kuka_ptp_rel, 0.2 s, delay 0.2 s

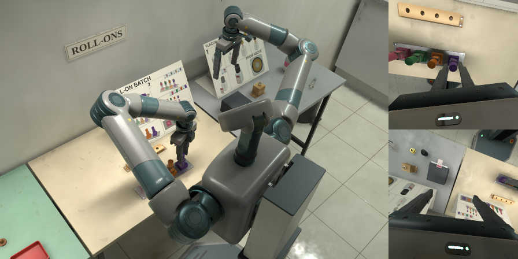R joints 133 75 -106 110 -71 110 -143, 454 -484 1117, 0 -1 -100, 0 100 -1, 128. L joints 112 -6 -112 113 -78 60 119, 391 -128 884, 0 0 -100, 13 -99 0, 33. Torso joints 644. Base. Camera -239 694 2137, 40 -56 -72, -78 -63 6

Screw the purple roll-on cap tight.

L: PTP_REL {A1 -0.01, A2 0.02, A3 0.05, A4 -0.02, A5 0.02, A6 0.06, A7 -0.02}
L: GRIP(0.0)
